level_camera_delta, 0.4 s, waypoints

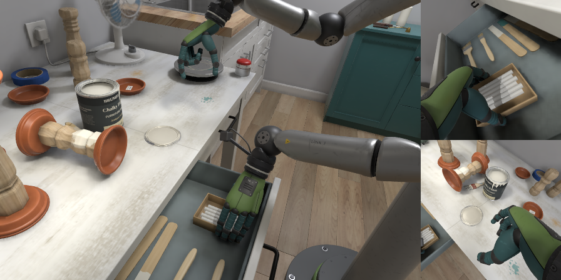R -9 298 730, 17 92 -34, -98 17 -3, 49, tips 15 3 124, 15 91 125, 6 44 74, -10 40 66, -22 39 59. L 89 566 458, -12 99 6, 42 -1 91, 86, tips 16 5 125, 21 -96 126, 4 -96 126, -12 -96 122, -29 -97 106. Camera 586, 4 58 81, 100 -8 0

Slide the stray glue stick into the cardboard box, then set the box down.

R500500500500500499499t500500500i500499500m500500500r501500501l500500500 L501502499502501500505t500503499i500497500m500497500r500497500l500498499
